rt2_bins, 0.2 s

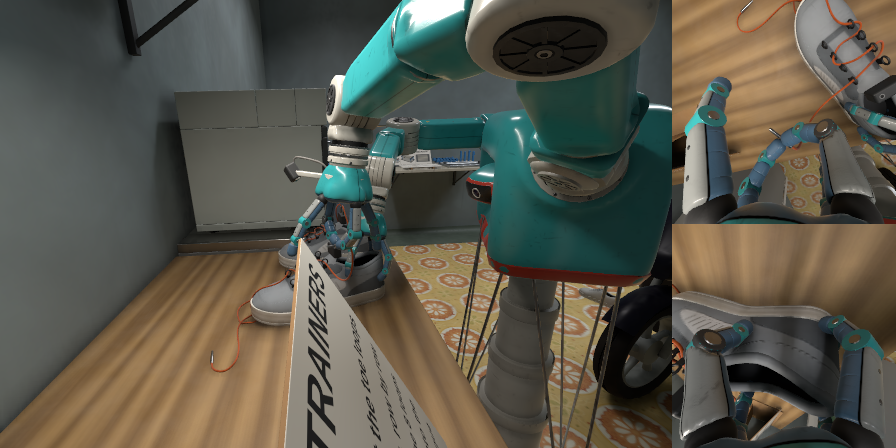R 369 195 58, 8 39 -92, -99 15 -3, 84, tips 0 -51 123, 55 0 123, 0 46 123, -58 0 123. L 362 354 174, 11 11 -99, 73 -68 0, 0, tips 0 6 111, 75 0 122, 0 -7 112, -75 0 122. Base. Camera 207 803 364, 31 -90 -30, -95 -32 -3

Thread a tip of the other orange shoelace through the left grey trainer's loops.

0 128 128 128 128 128 128 115 128 128 128 128 128 127 128 128 128 128 128 128 111 124 94 115 143 113 255 128 126 125 128 128 128 128 131 123 127 128 128 128 128 128
